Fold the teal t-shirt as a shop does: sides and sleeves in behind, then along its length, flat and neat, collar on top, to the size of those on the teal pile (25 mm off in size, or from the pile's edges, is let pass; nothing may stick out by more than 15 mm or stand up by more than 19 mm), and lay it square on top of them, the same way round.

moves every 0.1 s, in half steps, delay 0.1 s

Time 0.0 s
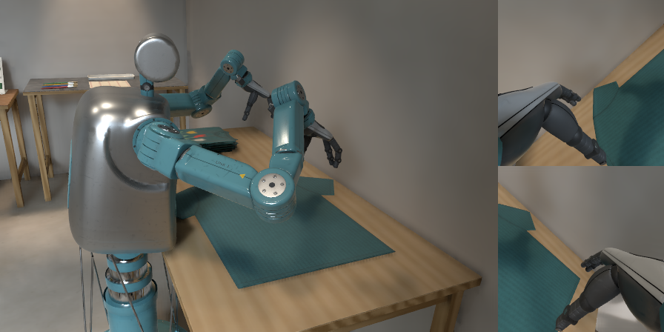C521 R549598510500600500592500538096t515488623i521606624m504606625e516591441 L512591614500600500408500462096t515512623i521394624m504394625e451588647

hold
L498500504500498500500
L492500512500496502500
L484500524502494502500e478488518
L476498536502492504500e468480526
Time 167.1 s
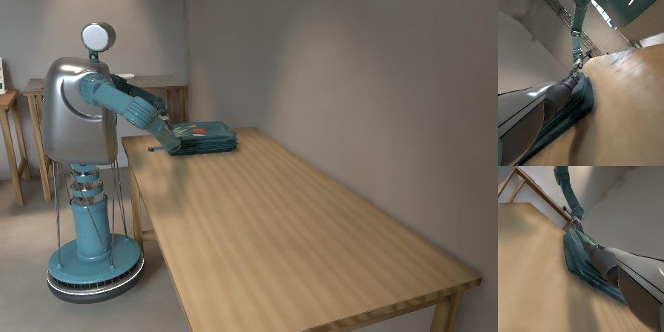C521 R418661692501591542503458591032t555604575i527645594m504655599e408586593 L393660769518591463460541582031t555396574i527356596m504345601e314602827

Li500502502
Ri501495505m500495506
Ri501495505 Li500501501m501502502
Rm500495506 Li500501501
hold
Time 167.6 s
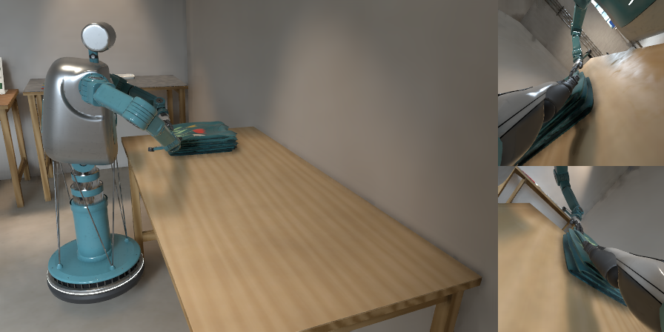C521 R418661692501590543503457590031t555604575i527644596m504654601e407586593 L393660769518591463460541582030t555396574i527356596m504346601e314601827

hold
R498506498i501495506m500495506 L500492500m500503503
R498502498m500494506 L500478500i499502501
R498498498 L500462500
R498494498 L502454500i500500499m500500501
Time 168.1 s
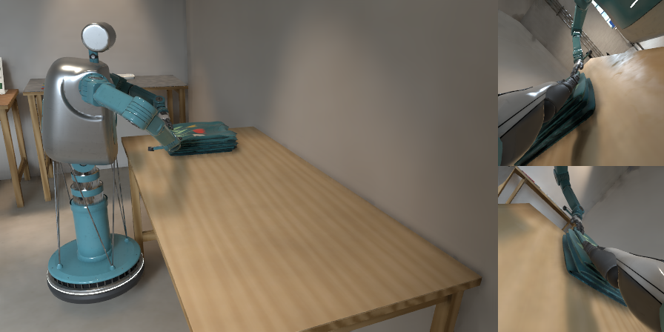C521 R418660692501590543503457590030t555604575i527643597m504653603e407586593 L392658769518591463460541582028t555396574i527357598m504348603e313601827

R500488498m501496503 L510460498i500499499m500498499
R500484500i501497502 L524474496500498500500i500499500m500498498
R500476500i501499501m501499501 L550486491e544500496
R500470500i500500499 L576490487502498500500i500499500
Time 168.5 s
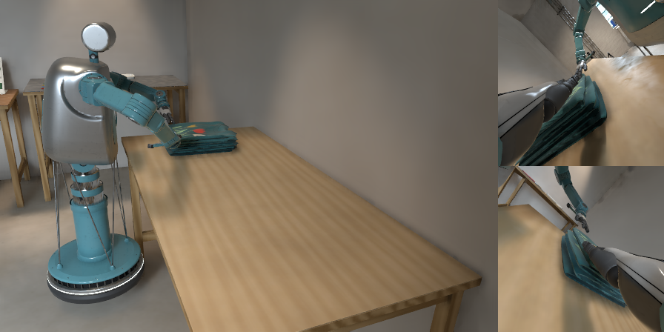C521 R418657692501591541503459591026t555604575i527639601m505649606e408583592 L396650768518591464459541582029t555396574i526357597m504347603e314598828

R500466500i500503497m499503498 L594494483502498502500
R500464502i499503496m499504496 L598496481m500501500
R502462500496508500500i499503497 L586496483502496500500
R502462500494518502500 L566500487i500500499m500501500
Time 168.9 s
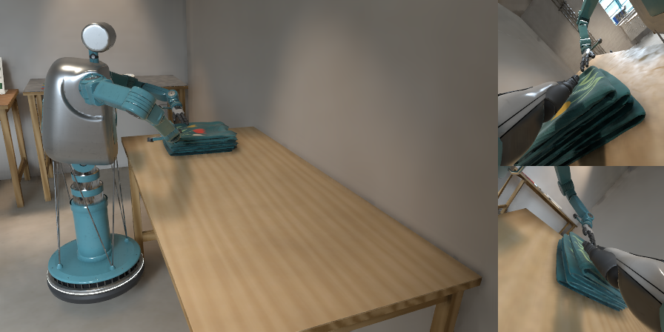C521 R418650692501591541503459591029t555604575i527642598m504652603e407577592 L415649765518592464458540581027t555396574i526356597m504351608e331601824

R504462498492522502500i500501499 L536516492m500495493
R506462498492524502500e480500482 L514532498i501500500
R510462496492526504500e476510476 L502540500
R510464492492524504500e478512480 L500536500
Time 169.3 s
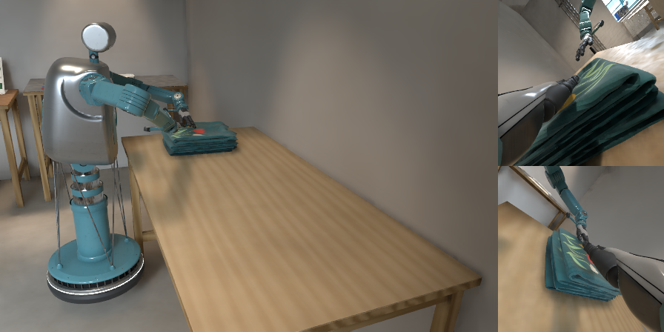C521 R419642691506594535519465592030t555604575i527643597m504653602e404574589 L422653763518592465457539581028t555396574i527356596m504350607e339603820

R514464492492524502500e484506486 L500528500i500501501
R514464492490524502500e490500492 L500518500
R516464490490526504500 L500510500m500501500
R516464490492526502500 Lm500496495
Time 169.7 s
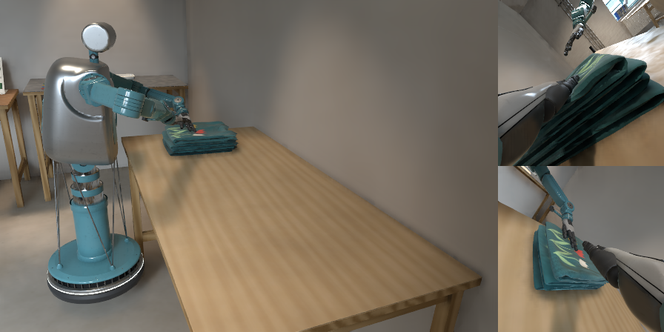C521 R422634689509596527536472589030t555604575i527643597m504653602e401576585 L422658763518592465457539581028t555396574i527357597m504349606e339606819

R516464492492524502500 L500502500m500496494
R516464492492524502500 Lm500495492
R516462492492526504500 Lm500499496
R514464492492528506500 L500500500m500498496
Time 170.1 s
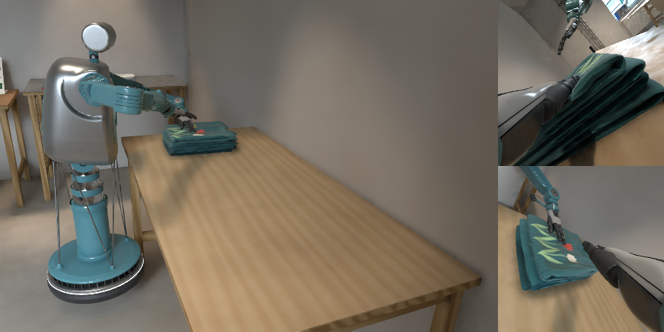C521 R426627687512597519553478582030t555604575i527643597m504653602e401573585 L422658763519592465457539581029t555396574i527357597m504347604e339607818

R514464492492528508500 L500494500m500498494
R514464494492528508500 L500486500m500499498
R514464492494528508500 L500476500m500501502e500482508
R514464492494528508500 L500470500e500478510
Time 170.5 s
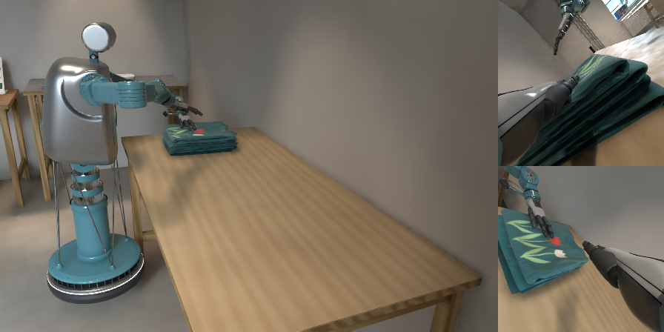C521 R428619685509599512569485571030t555604575i527643597m504653602e403569588 L422657763518592466457539581030t555396574i527357597m504346599e339606819

R514466490494526506500e510468520 L502470502500498500500m500502504
R514470492492524506500 L504472504500496500500m500500501
R512472492494524506500 L516480514500492500500
R512476494496522506500 L528488524500488500500
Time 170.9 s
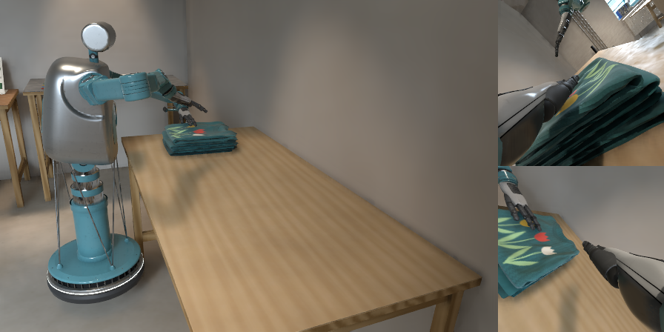C521 R431613683506600506582492557030t555604575i527643597m504653602e405563592 L423650764519592466455539580029t555396574i527357597m504347602e338602820

R512478494496518506500 L538492532500486500500
R510480494496516504500 L536494532500486500500
R506482496496514504500 L526506524500488500500
R506486496496512504500 L512518512500492500500
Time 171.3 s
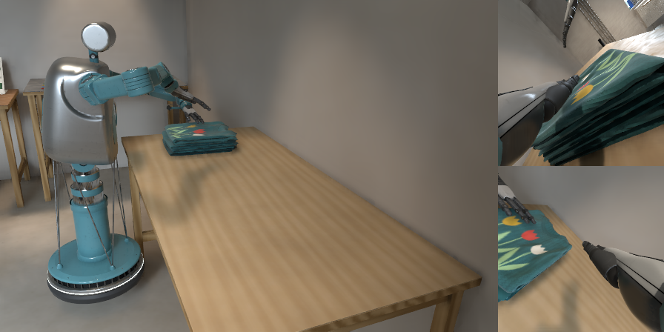C521 R433609681503600503589496546030t555604575i527643597m504653602e407559595 L429649770522592468448539576029t555396574i527357597m504347602e340601820

R506488496496510502500 L504528504
R504490496498508502500 L500534500
R502492498 L500532500
R502496498500504502500 L500524500
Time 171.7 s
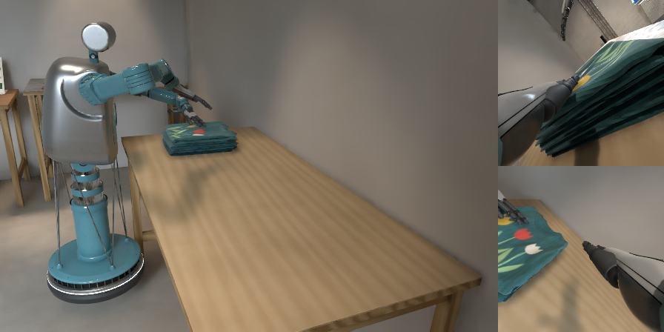C521 R434606680501600500592499540030t555604575i527643597m504653602e408557597 L431654771523592468446539574029t555396574i527357597m504347602e341604818

R502498500 L500516500
L500512500
hold
hold
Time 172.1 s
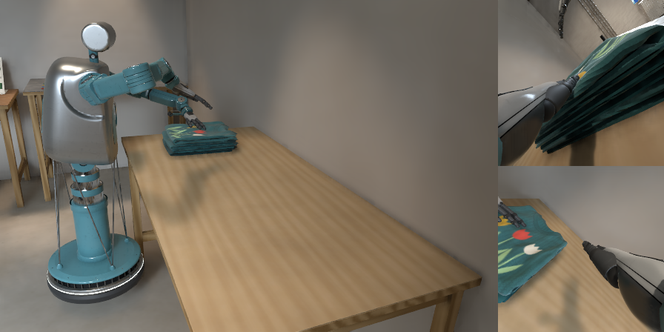C521 R434605680500600500593500538030t555604575i527643597m504653602e408556597 L431658771523592468446539574029t555396574i527356597m504346602e341606817

Li499500500
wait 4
Re502508500 L500494500e498502510
L500486500
L500478500
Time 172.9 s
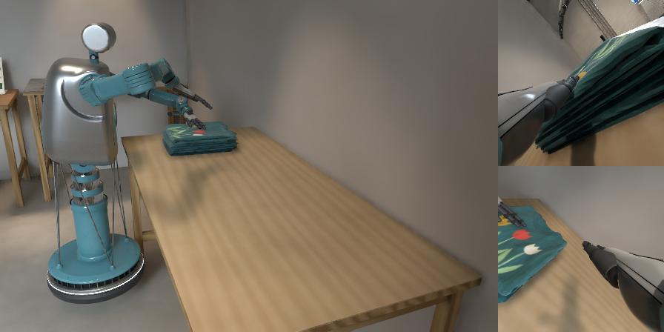C521 R434606680500600500593500538030t555604575i527643597m504653602e408557597 L430658771523592468446539574030t555396574i526356596m504346602e341607818

L502468500
L500470500500496500500
L506474502500494500500
L518482512500488500500
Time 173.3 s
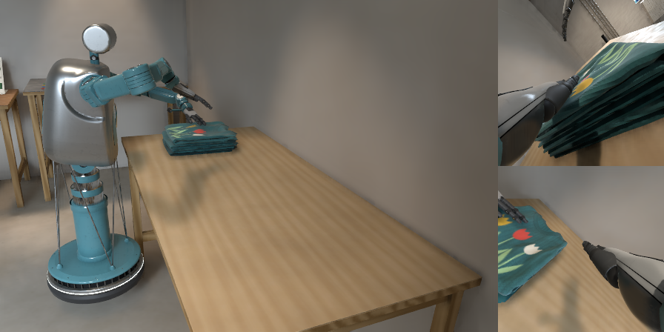C521 R434605680500600500593500538030t555604575i527643597m504653602e408557597 L431652771524592469444539573030t555396574i526356597m504346602e340604820

L532486520500482500500
L540490524500478500500
L540496524500480500500
L528508516500484500500
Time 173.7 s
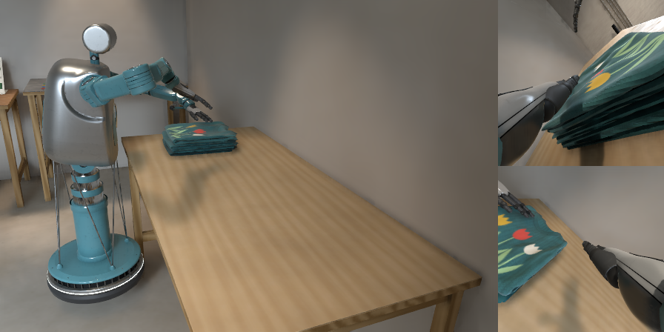C521 R434605680500600500593500538030t555604575i527643597m504653602e408557597 L438649775527592472435539566030t555396574i526356597m504346602e342602820

L514518508500488498500
L504528502e500508496
L500534500
L500530500
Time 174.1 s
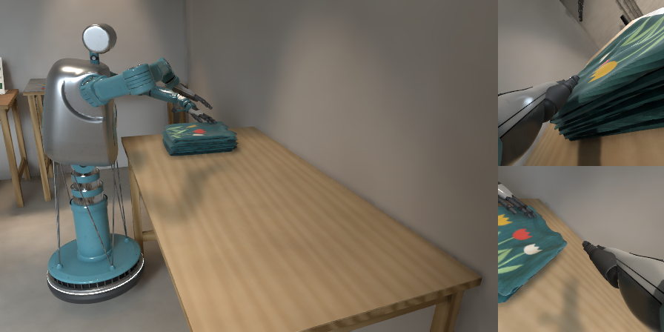C521 R434605680500600500593500538030t555604575i527643597m504653602e408557597 L440653777529592474431539561030t555396574i526356597m504346602e343603819

L500524500
L500516500
L498512500
L500506500
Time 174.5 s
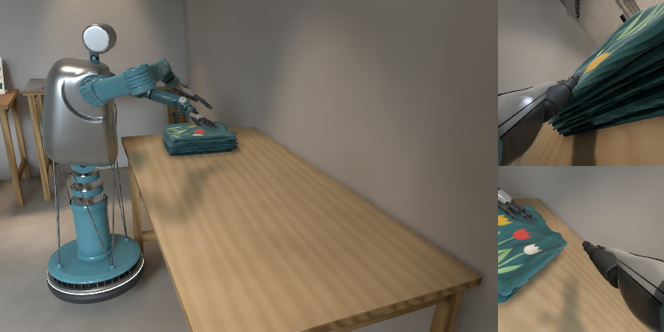C521 R434605680500600500593500538030t555604575i527643597m504653602e408557597 L440658777530592474431539561030t555396574i526356597m504346602e343606817

hold
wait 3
L500500500
L500494500
L500486500
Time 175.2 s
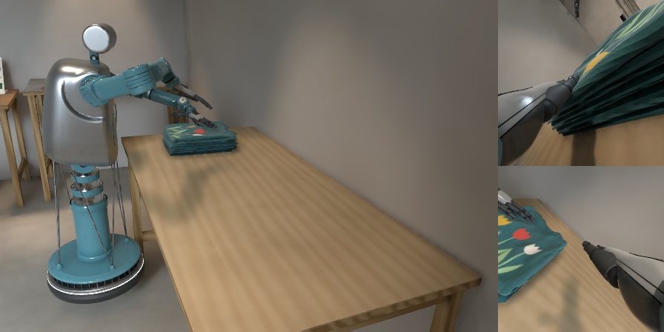C521 R434605680500600500593500538030t555604575i527643597m504653602e408557597 L440658777530592474431540561030t555396574i526356597m504346602e343607817

L500474500
L500466502
L502468504500494500500
L506476510500488500500
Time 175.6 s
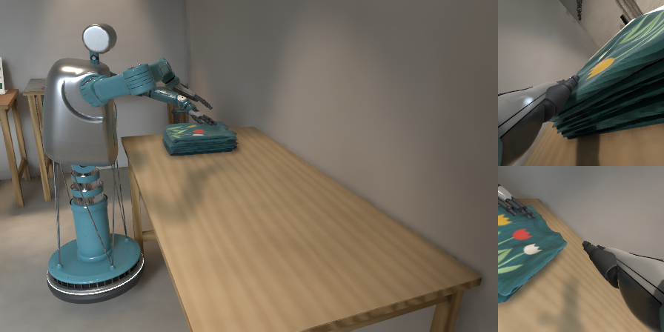C521 R434605680500600500593500538030t555604575i527643597m504653602e408557597 L440653777530592474431539561030t555396574i526356597m504346602e343604818

L518484526500482500500
L528488540500476500500
L531492546500474500500e508476504
L528496544500474500500
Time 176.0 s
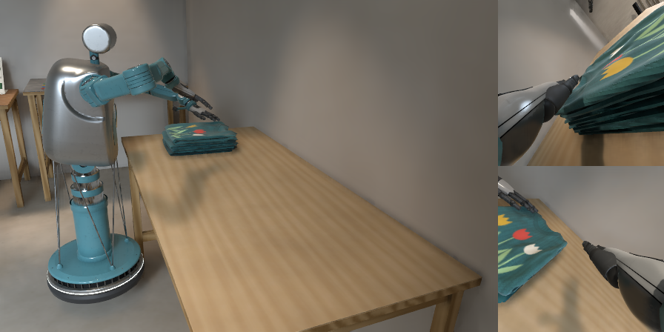C521 R434605680500600500593500538030t555604575i527643597m504653602e408557597 L444649782532592478424539552030t555396574i526356597m504346602e343600820

L518510530500480500500
L508526514500488500500
L502538502500494500500
L502538500
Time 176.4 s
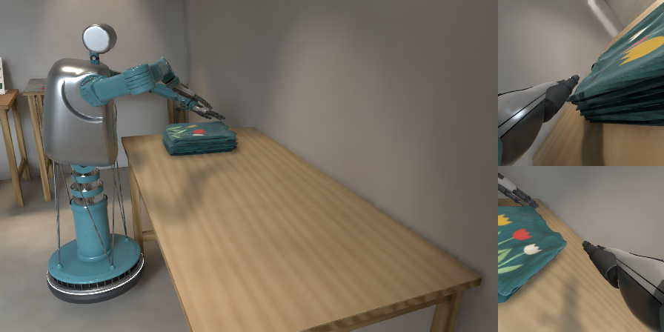C521 R434605680500600500593500538030t555604575i527643597m504653602e408557597 L448651789535592482417539541030t555396574i526356597m504346602e344598820

L500534500
L500526500
L500518500
L500514500
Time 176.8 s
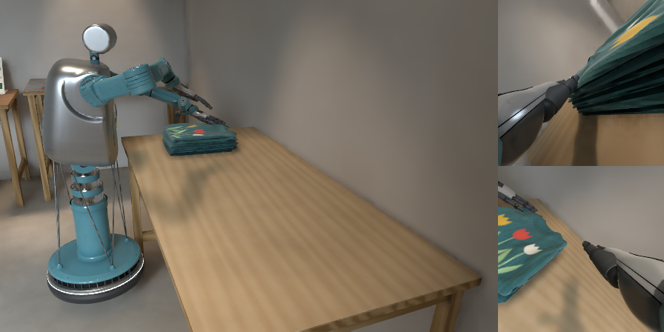C521 R434605680500600500593500538030t555604575i527643597m504653602e408557597 L448658789535592483417539539030t555396574i526356597m504346602e344603818

L500506500i501500500
hold
Li501501501
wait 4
L500496500
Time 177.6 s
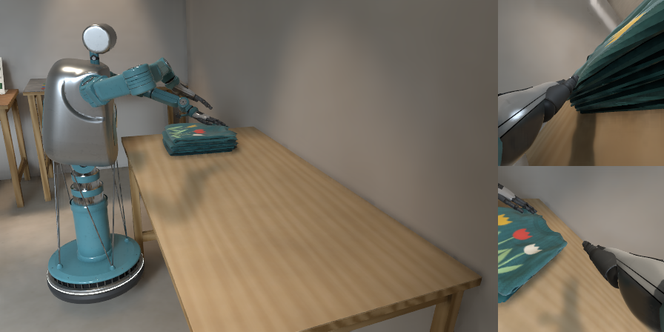C521 R434605680500600500593500538030t555604575i527643597m504653602e408557597 L448660789535592483417540539030t555396574i527356596m504346602e344604818

L500486500i500502502
L500474500
L500462500i500501501
L500452500i500499499
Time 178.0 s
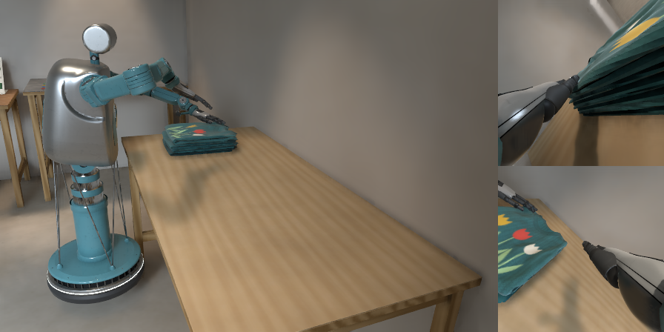C521 R434605680500600500593500538030t555604575i527643597m504653602e408557597 L448656789535592483417539540029t555396574i527358598m504346602e344602819

L500444500e500450514
L494440500502492504500e500422518
L484440500504482510500e498398518
L468444502502478512500e486410518
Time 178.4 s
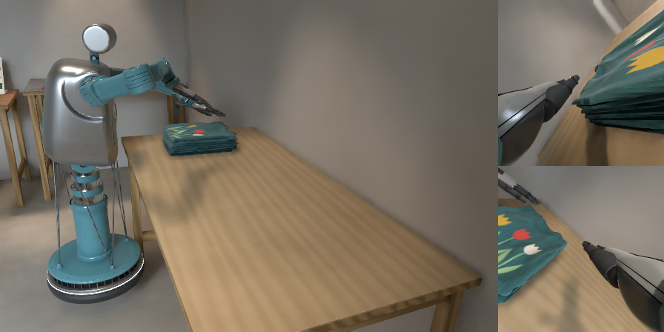C521 R434605680500600500593500538030t555604575i527643597m504653602e408557597 L447645789534593485415537537029t555396574i527357597m504346602e344591822

L458450504500478510500e466446520
L446454505502478510500
L436452507502476510500
L428450507502476512500
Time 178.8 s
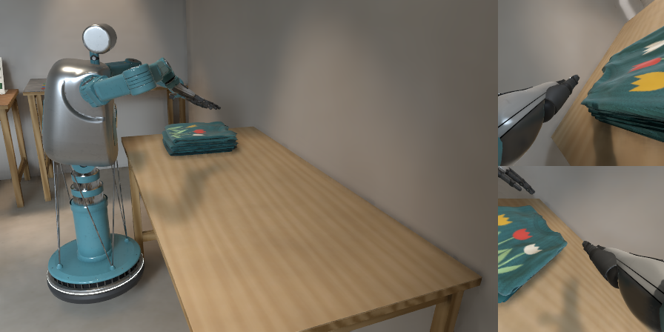C521 R434605680500600500593500538030t555604575i527643597m504653602e408557597 L437634790529595492408530523029t555396574i527357597m504346602e338579826

L424452505502476512500
L428454501502476512500
L432456499502474514500
L436456495500474514500
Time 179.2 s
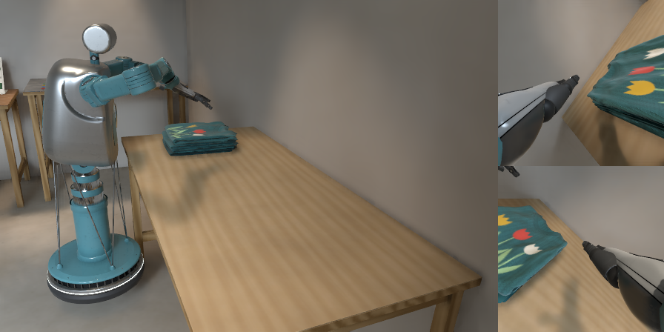C521 R434605680500600500593500538030t555604575i527643597m504653602e408557597 L422624792523597498403523506029t555396574i527357597m504346602e325576830

L436456493498474516500
L436458493498472516500e480472500
L438460491498472516500
L440464491498474514500
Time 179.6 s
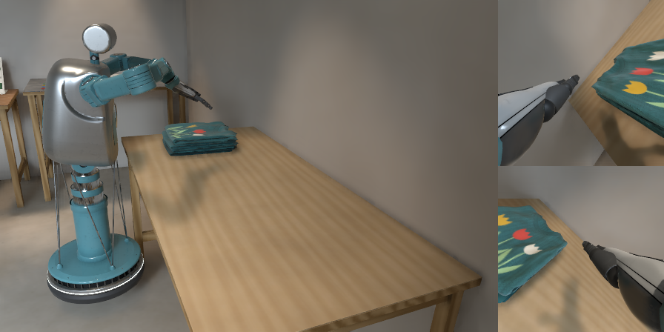C521 R434605680500600500593500538030t555604575i527643597m504653602e408557597 L408615791513599501402513486029t555396574i527357597m504346602e318572830

L446470489496478514500
L452474489498480512500
L458478492498482512500
L466482492498486510500
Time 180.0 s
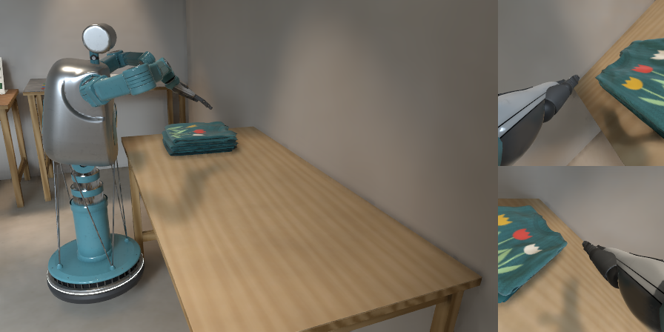C521 R434605680500600500593500538030t555604575i527643597m504653602e408557597 L396609789506600501405506470029t555396574i527357597m504346602e316568830

L472484494498488508500
L478488494500492506500
L486492496500494504500
hold
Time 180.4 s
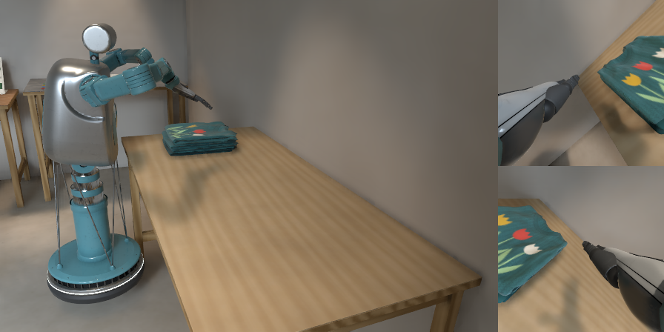C521 R434605680500600500593500538030t555604575i527643597m504653602e408557597 L391606788501600500407501463029t555396574i527357597m504346602e315566830

L498500500
hold
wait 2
R500506504500498498500
R502512510502494496500
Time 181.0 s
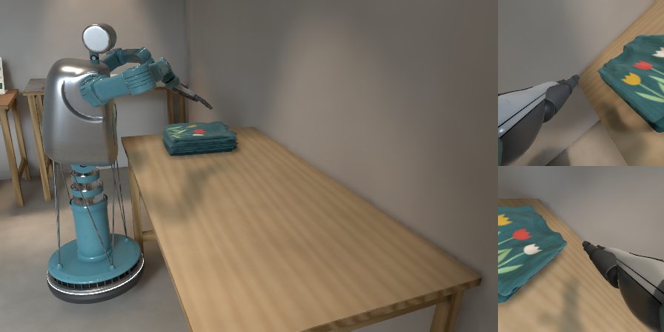C521 R434605680500600500592500538030t555604575i527643597m504653602e408557597 L390606788500600500408500462029t555396574i527357597m504346602e315565830

R502522516504490494500
R504530522506486492500
R504542528506480490500
R506548532508476488500
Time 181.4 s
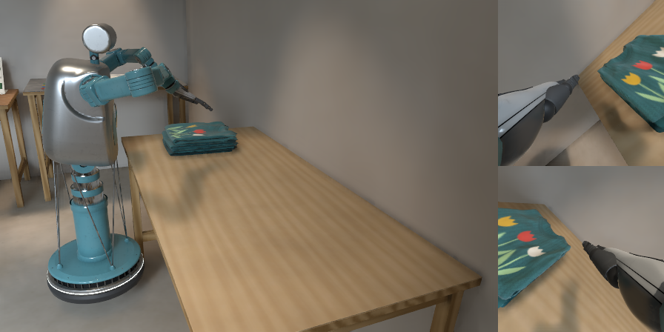C521 R435611684505600504589494545030t555604575i527643597m504653602e409559597 L390606788500600500408500462029t555396574i527357597m504346602e315565830

R504554534510476486500
R504556530510476486500
R502556526510474486500
R502556522510474486500
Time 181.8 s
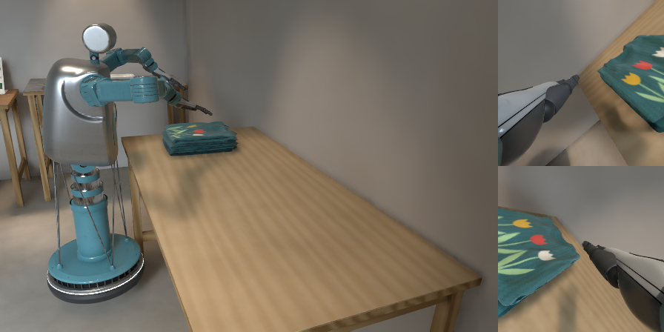C521 R436620691512599510580484558030t555604575i527643597m504653602e412566598 L390606788500600500408500462029t555396574i527357597m504346602e315565830

R500558520512476486500
R498560516512476488500
R496560512510478490500
R494558512510480490500
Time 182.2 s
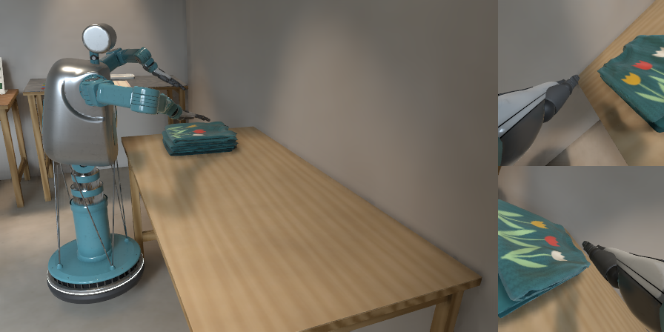C521 R437632695519596520566472570030t555604575i527643597m504653602e412575597 L390606788500600500407500462029t555396574i527357597m504346602e315565830

R494550510508484492500e486570488
R496540506508486496500e472590480
R498536502506490496500e466586480
R498532500506492496500e468570486
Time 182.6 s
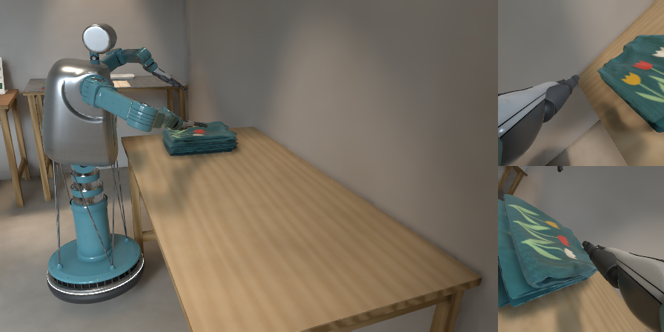C521 R436643698520593529554464576030t555604575i527643597m504653602e409589594 L390606788500600500408500462029t555396574i527357597m504346602e315566830

R498528500504492496500e474554492
R500522500e482536494 L500500500
R500516500502498498500e488522498
R500516500e490518500
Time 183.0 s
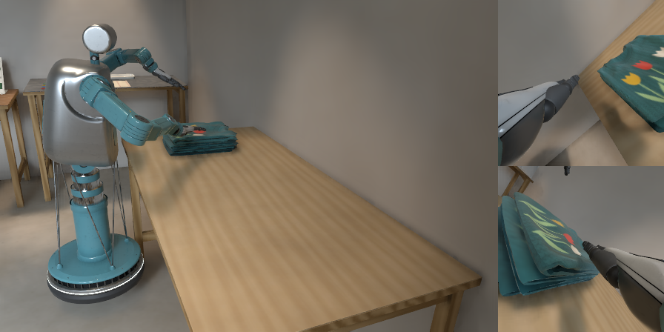C521 R436649698521592532550461577030t555604575i527643597m504653602e404601592 L390605788500600500408500462029t555396574i527357597m504346602e315566830

R498520500e488526500
R500526500e484534502
R500532500e480540502
R500534500e478540504
